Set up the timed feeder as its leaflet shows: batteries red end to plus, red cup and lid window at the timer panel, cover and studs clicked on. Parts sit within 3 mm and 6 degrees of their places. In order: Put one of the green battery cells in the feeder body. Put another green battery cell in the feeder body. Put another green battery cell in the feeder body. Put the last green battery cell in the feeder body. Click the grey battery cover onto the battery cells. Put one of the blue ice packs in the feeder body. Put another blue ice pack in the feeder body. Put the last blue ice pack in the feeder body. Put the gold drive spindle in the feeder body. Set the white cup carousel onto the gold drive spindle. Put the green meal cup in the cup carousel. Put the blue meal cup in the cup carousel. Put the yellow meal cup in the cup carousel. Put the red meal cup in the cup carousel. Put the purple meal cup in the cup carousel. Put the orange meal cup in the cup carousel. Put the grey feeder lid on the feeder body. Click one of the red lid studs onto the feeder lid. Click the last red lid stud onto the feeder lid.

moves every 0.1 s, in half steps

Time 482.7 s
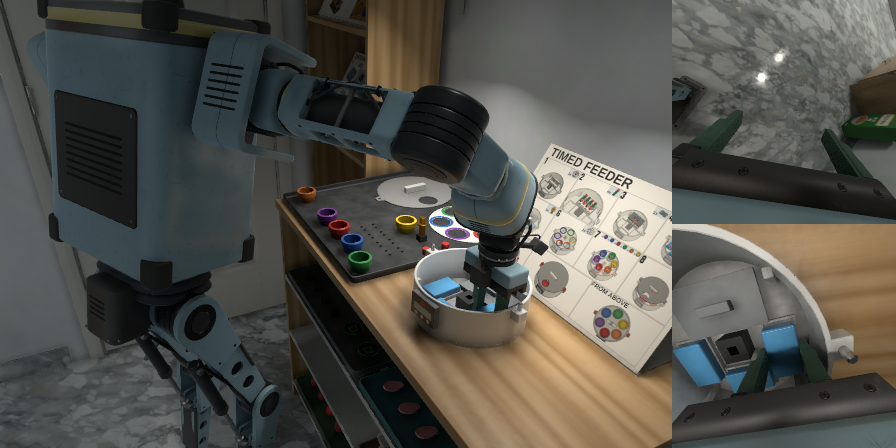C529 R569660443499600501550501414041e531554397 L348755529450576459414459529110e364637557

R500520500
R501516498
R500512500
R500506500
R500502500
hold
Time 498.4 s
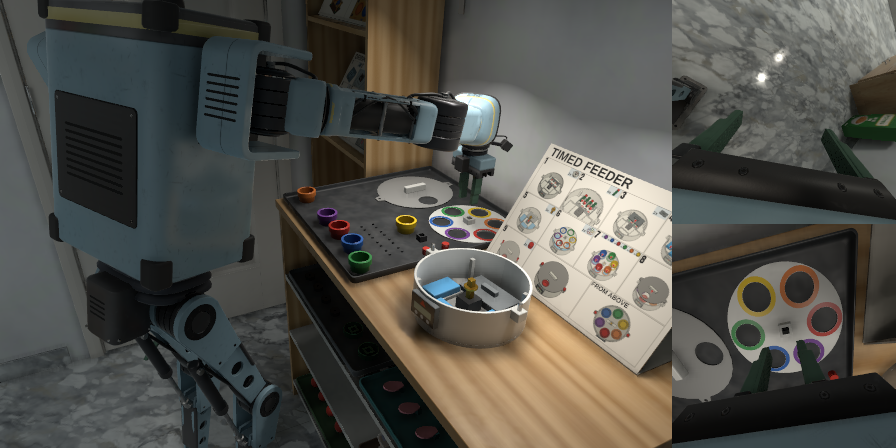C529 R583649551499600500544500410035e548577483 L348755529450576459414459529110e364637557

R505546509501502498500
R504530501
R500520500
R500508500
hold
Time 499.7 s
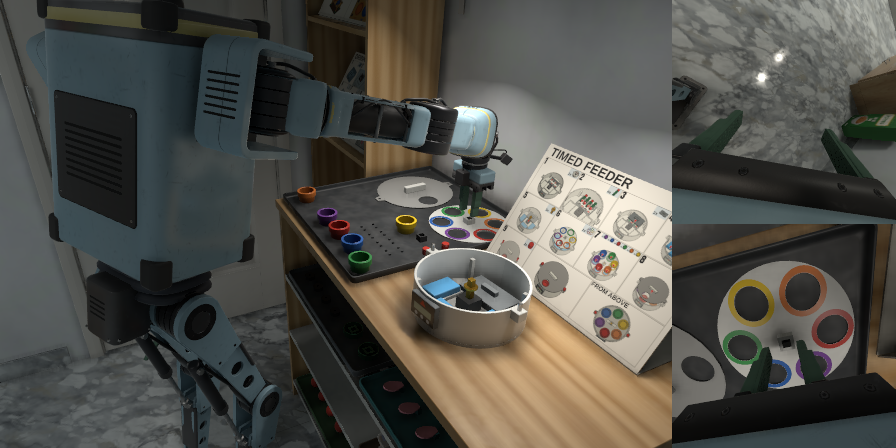C529 R585658551500600500543500410035e544581488 L348755529450576459414459529110e364637556

R506530496
R503524499501500498500
R500516500
R500508500
hold
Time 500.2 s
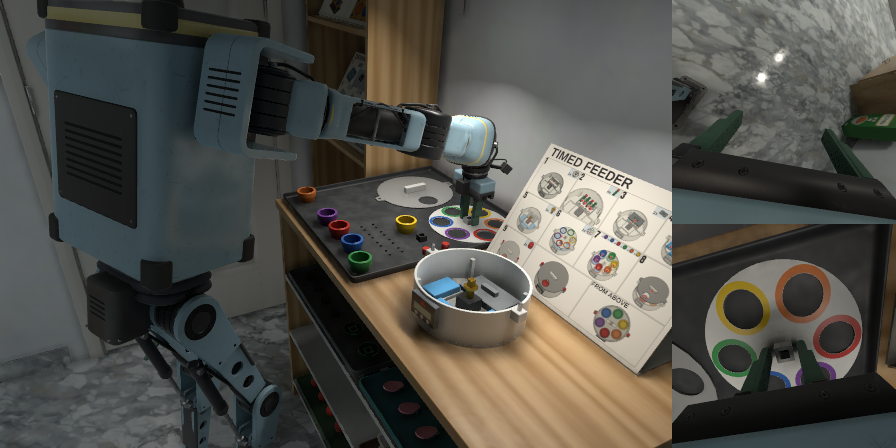C529 R586663550500600500543500409035e542584491 L348755529450576459414459529110e364637556

hold
R501500498500500500482
hold
R500500500
hold
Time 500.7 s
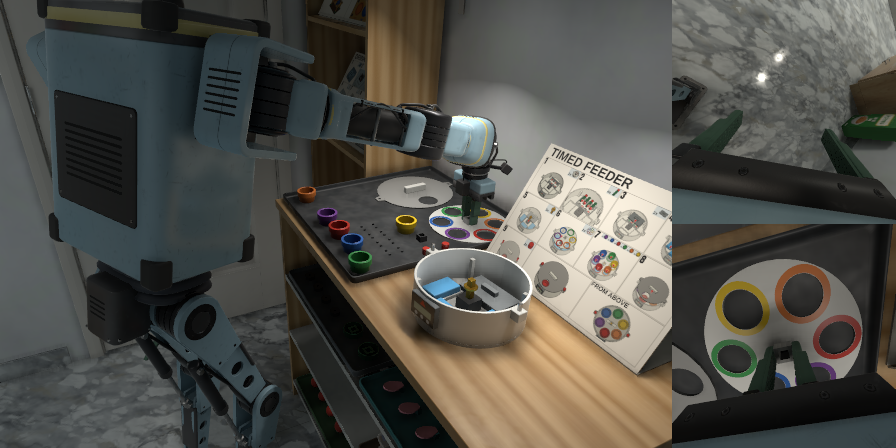C529 R586663550500600500543500410022e542584490 L348755529450576459414459529110e364637556

hold
R500500500500500500494
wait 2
R500480500
R500458500
R496430499500502500500
R490414492499506502500
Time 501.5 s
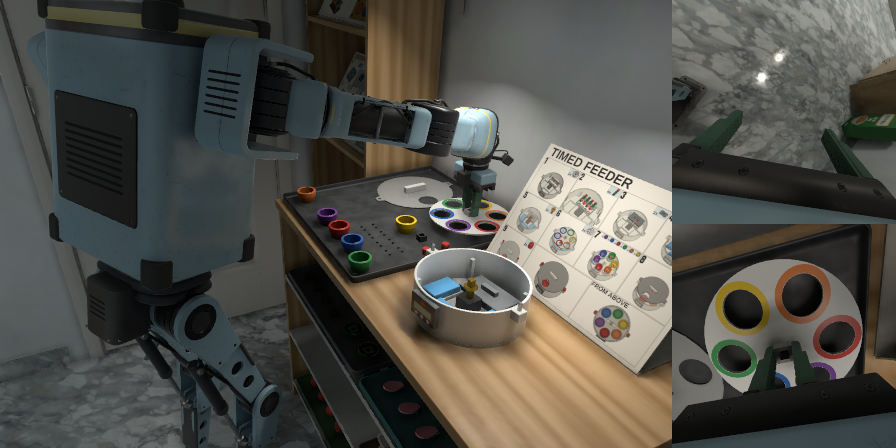C529 R585655550501600500542500409022e546580486 L348755529450576459414459529110e364637556

R478406479500514500500e534448436
R465414465500522500500e533450421
R451438449499530502500
R445464442499534502500
R447482445499534502500
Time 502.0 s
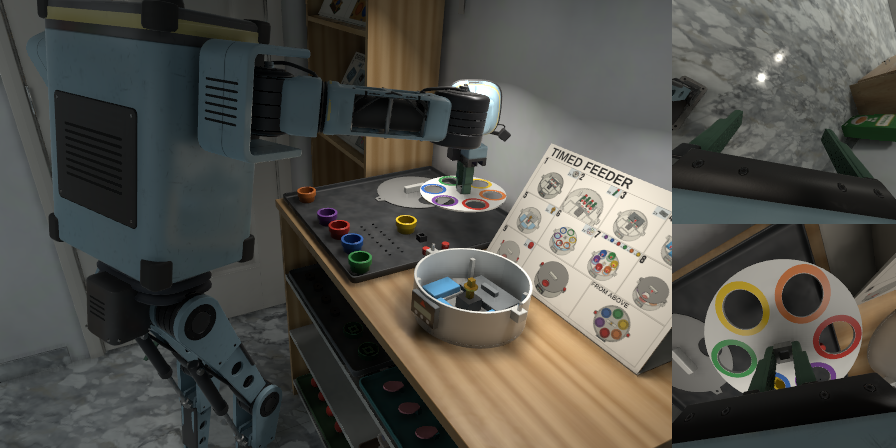C529 R575636539501600500521500402022e553570465 L348755529450576459414459529110e364637557

R452494453499530502500
R460500460499524502500
R468502468500520500500
R477502476500514500500
R486500486499508502500
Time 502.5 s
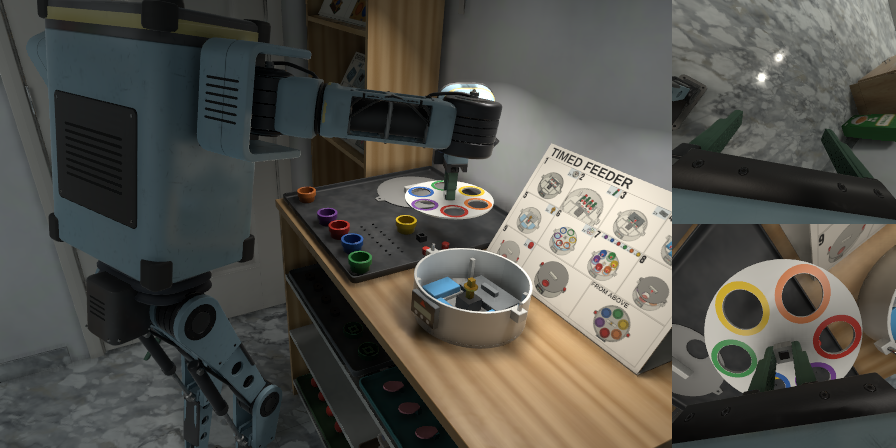C529 R565635529501600500500500400022e554569452 L348755529450576459414459529110e364637557

R494500493499504502500
hold
hold
hold
B500502497
B499508489
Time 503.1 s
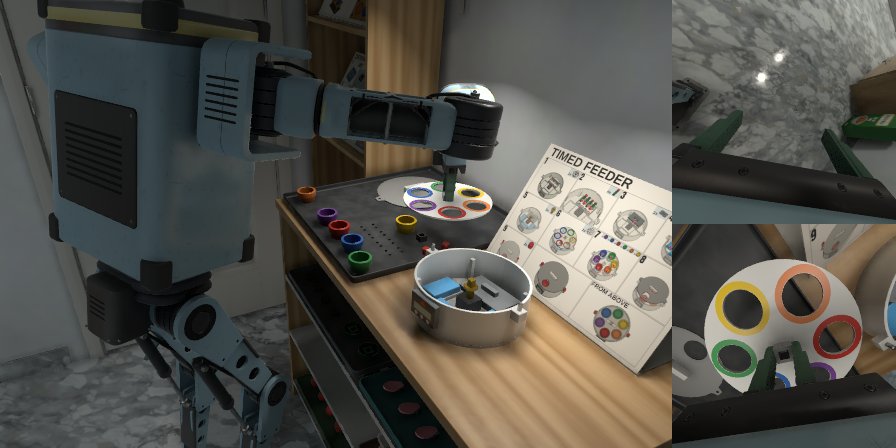C529 R565635527500600500498500400022e554569451 L348755529450576459414459530110e364637557

B499515478
B499523467
B500528459
B500531454
B499531454
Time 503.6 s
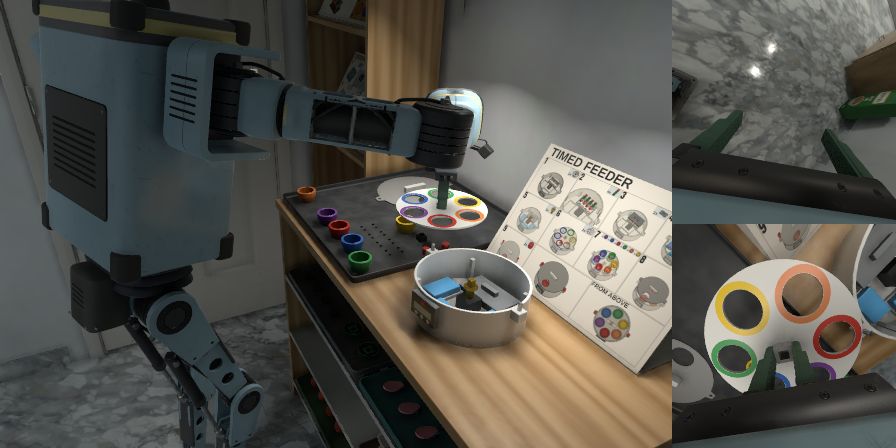C529 R558635516500600500485500401022e538569441 L343755545445576466418459540110e363637570

B499529457
B499524463
B500518472
B500511484
hold
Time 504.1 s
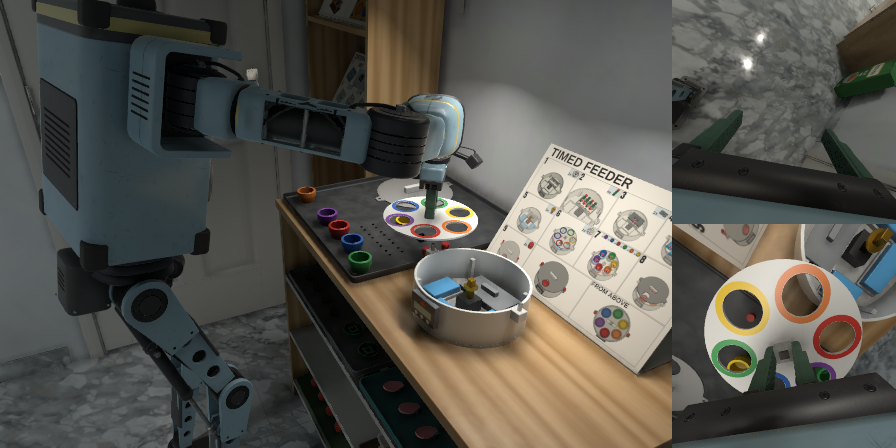C529 R551635505500600500473500404022e521569434 L341755561441576473424459550110e364637583

hold
hold
hold
hold
R504500489500506500500
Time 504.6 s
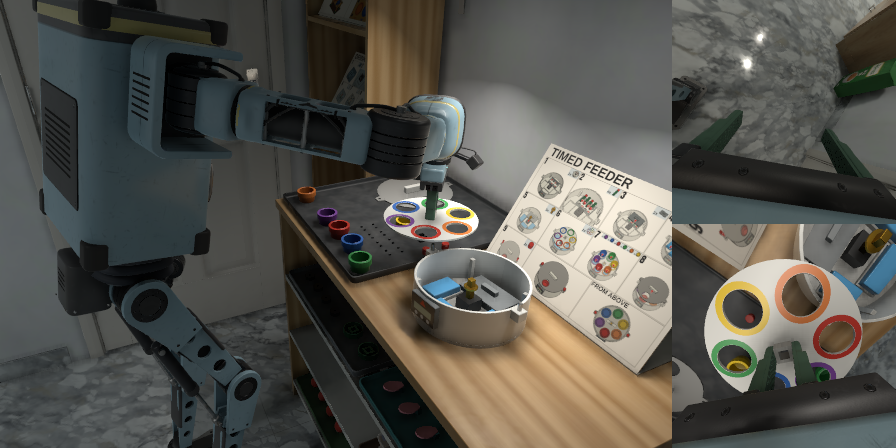C529 R551635505500600500473500404022e522569434 L341755560441576473424459550110e364637583

R512500475500514500500
R521502457500522500500
R526502444500528500500
R529502436500532500500
R530500434501534498500
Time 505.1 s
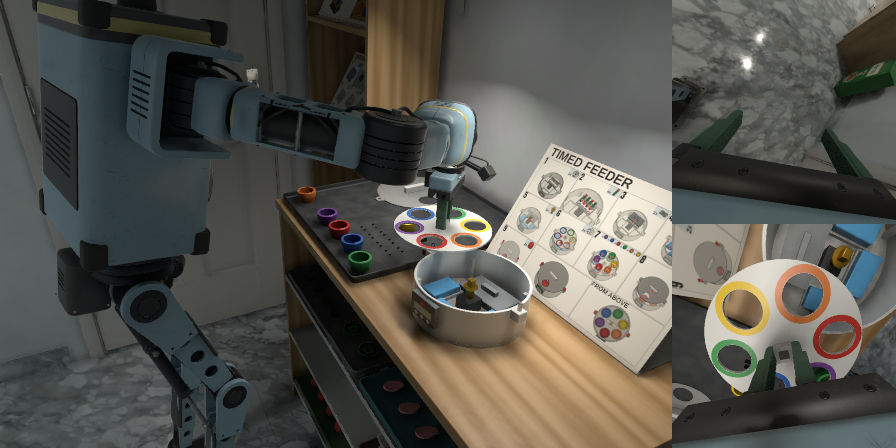C529 R557636493500600500453500412022e519568426 L341755560441576473424459550110e364637583

R531502433499536497500
R531502433498536499500
R530502434500534500500
R531500437500534500500
R527502442500530500500
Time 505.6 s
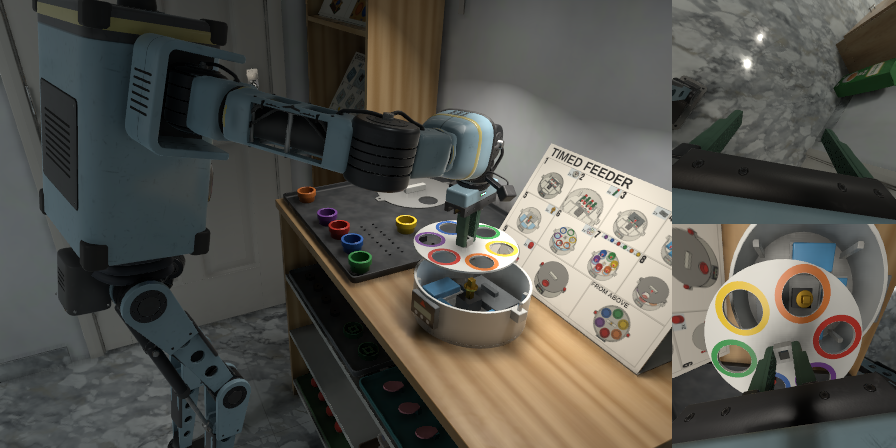C529 R566637475500600500426500432022e515567418 L341755560441576473424459550110e364637583

R523502447498526499500
R519502458499522497500
R517500468501518498500
R511500478500512500500
R506500485500506500500
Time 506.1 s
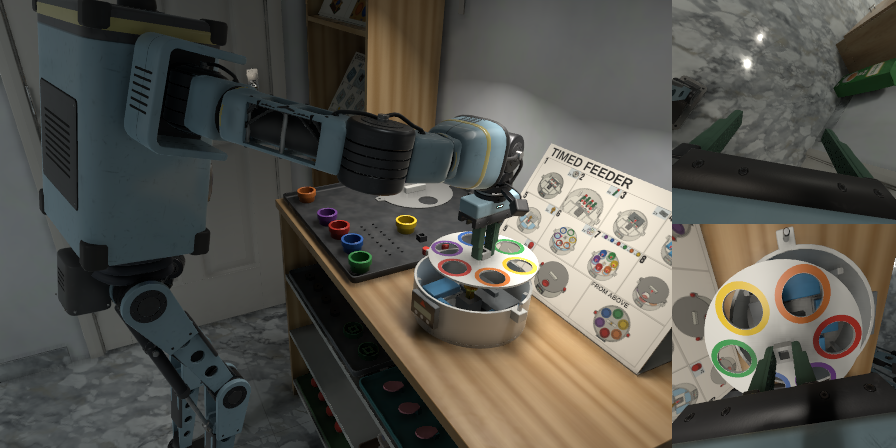C529 R571637465500600500415500448022e513566415 L341755560441576473424459550110e364637583

R503498493500504500500
hold
hold
R500500500
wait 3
R487502490500498500500
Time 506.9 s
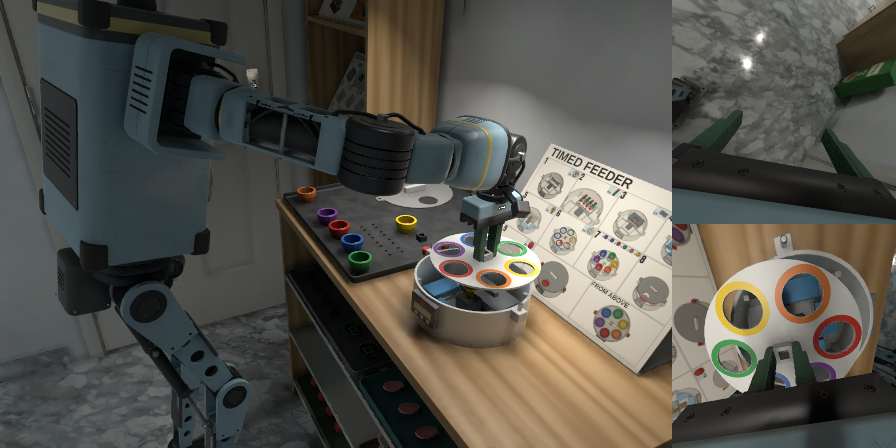C529 R571637464500600500414500449022e513566414 L341755560441576473424459550110e364637583

R474508479502498501500
R473518476
R478524480501498503500
R487524490501498503500
R497518497
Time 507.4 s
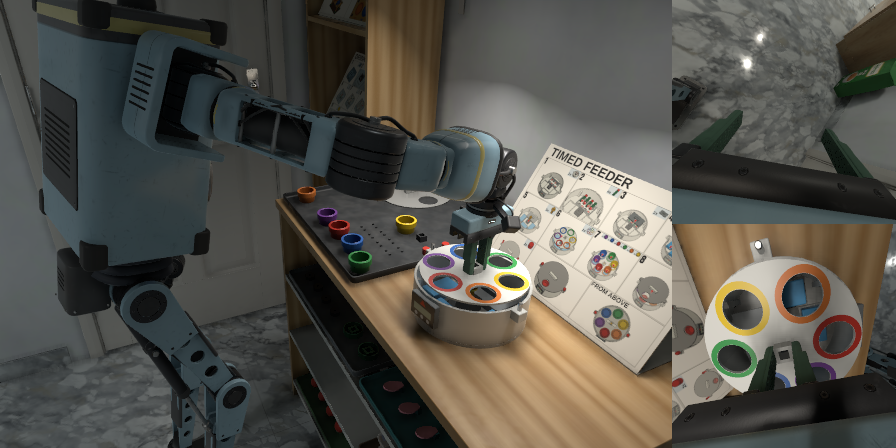C529 R565642459499600501415500448022e509566409 L341755560441576473424459550110e364637583

R500510500
R500504500
hold
hold
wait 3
R497500501
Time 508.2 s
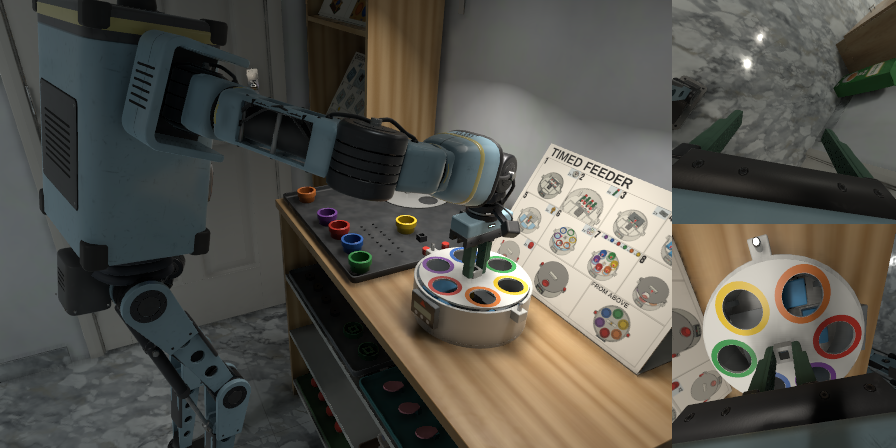C529 R565644459499600502415500448022e510566409 L341755560441576473424459550110e364637583

R497504503
R497508501
R500512500
R500516500
R500518500
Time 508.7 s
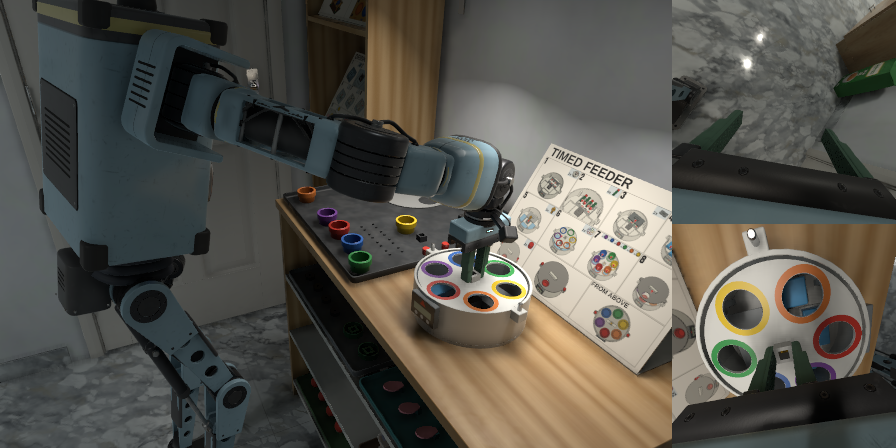C529 R565647459499600502415500448022e510567410 L341755560441576473424459550110e364637583

R500518500
R500514500
R500508500
hold
hold
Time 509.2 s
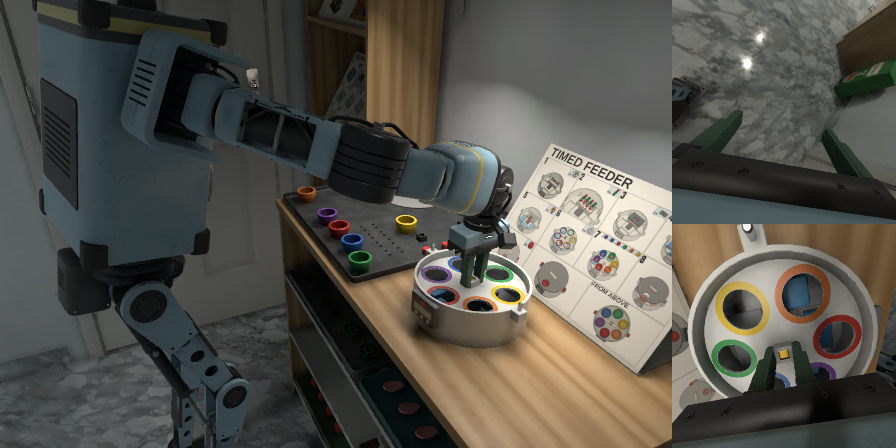C529 R565650459499600502415500448022e510568411 L341755560441576473424459550110e364637583

R500500500500500500510
R500500500500500500508
hold
hold
R500496500
R499480502
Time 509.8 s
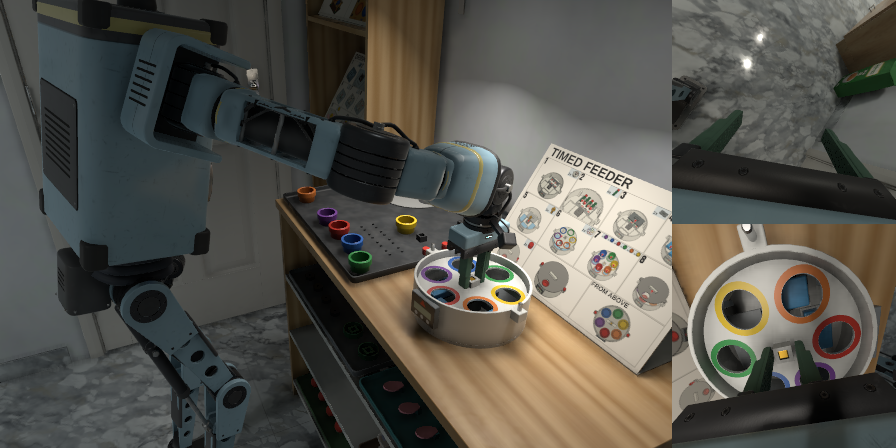C529 R565649459499600502415500448030e510568410 L341755560441576473424459550110e364637583

R496462505500502500504
R481442516500508500500
R461432528500514500507
R440446543500522500500
R424472556498528499507
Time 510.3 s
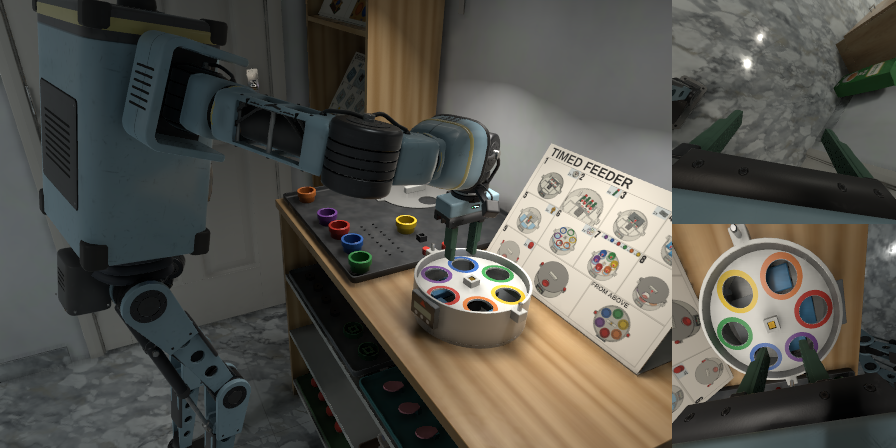C529 R557635465500600502410500457041e507564406 L341755561441576473424459550110e364637583

R415494563498530499500
R413506562500532500507e507498509
R412510564499532502500
R414508565500532500506
R413516562497530501500
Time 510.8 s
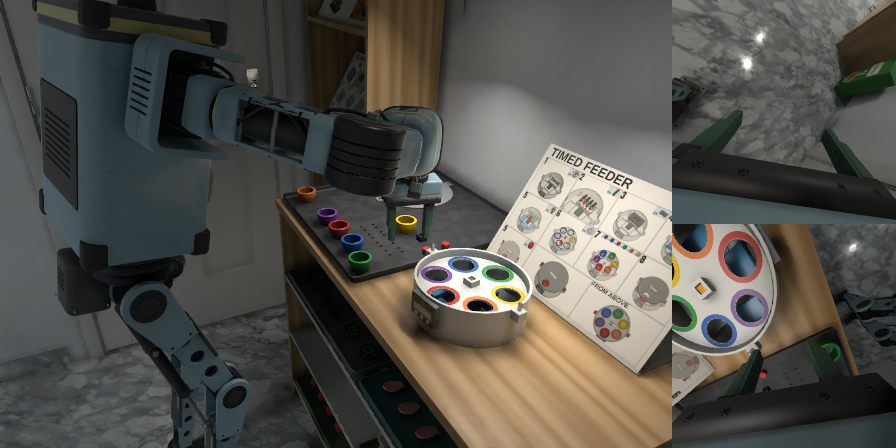C529 R533636482501600501401501485061e509564409 L341755560441576473424459550110e364637583

R418522560499530502505
R428534551500526500500
R443542540500520500500
R461548528500514500500
R477548515500508500500
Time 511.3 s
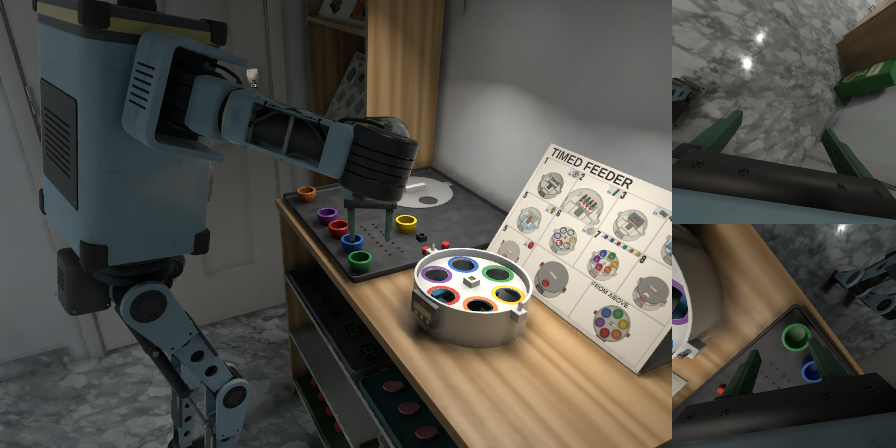C529 R515645494500600500400500507066e514571418 L341755560441576473424459550110e364637583

R489536506500504500500
R497524503
R502512501
hold
hold
hold
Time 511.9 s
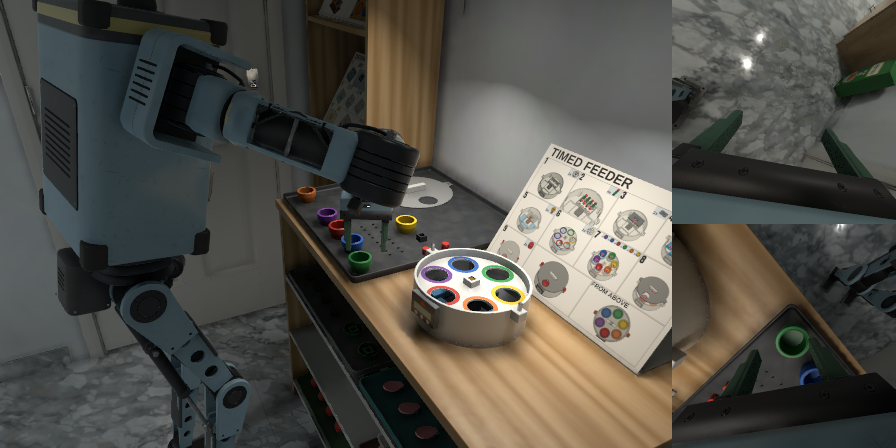C529 R514651495500600500400500508066e515574420 L341755560441576473424459550110e364637583

hold
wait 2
R490512503
R483524504e504506512
R485530505
R491530505
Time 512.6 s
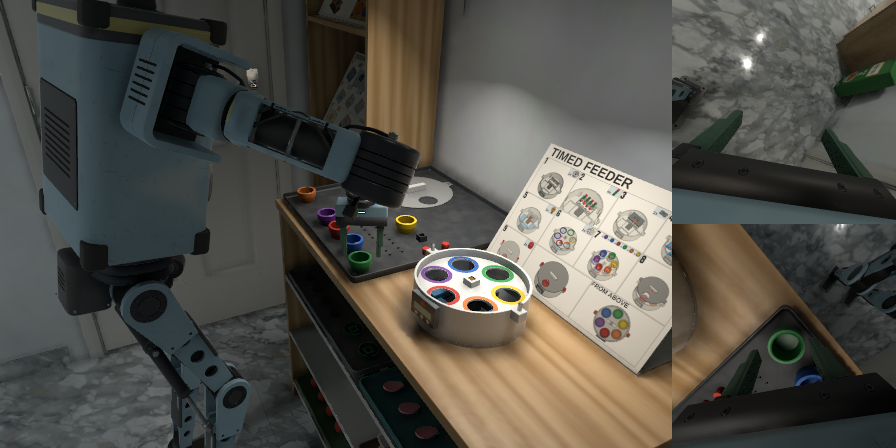C529 R511656496500600500400500508066e516575422 L341755561441576473424459550110e364637583

R493528502
R498518499
R501508498
hold
R500500500
R500500500500500500481
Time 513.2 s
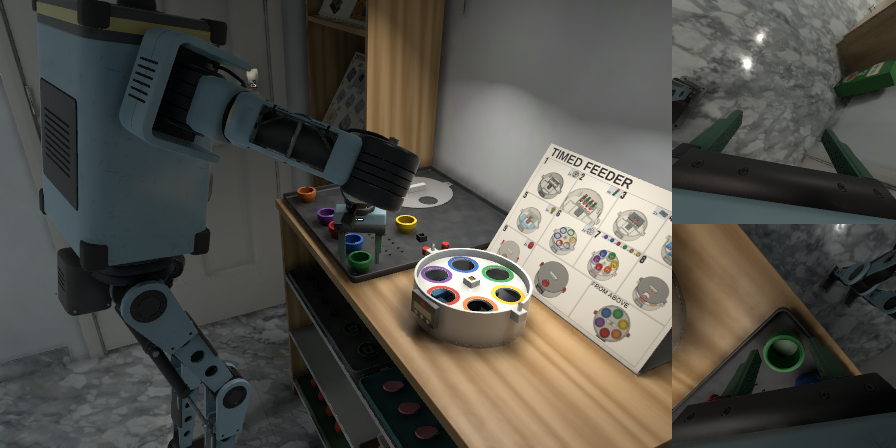C529 R511659496500600500400500508066e516577423 L341755560441576473424459550110e364637583

hold
hold
hold
hold
hold
R500482500
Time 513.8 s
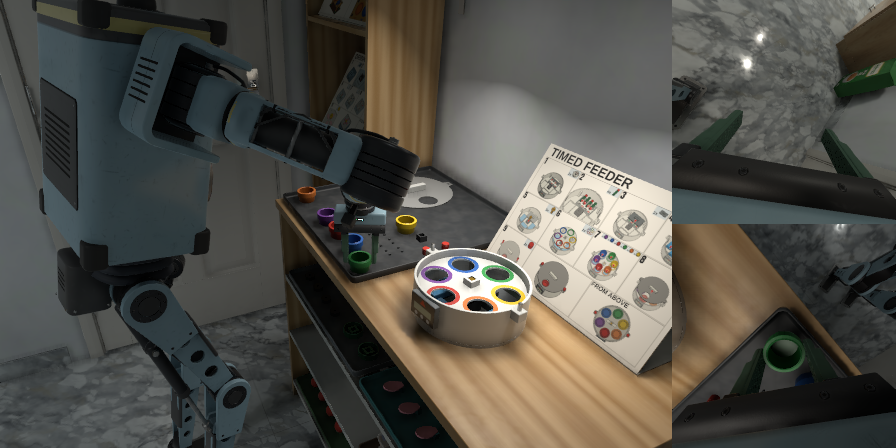C529 R511659496500600500400500508052e516577423 L341755560441576473424459550110e364637583

R500458500
R504432500500502500500
R512414498500504500500
R528406489499508502500
R546414482499514502500
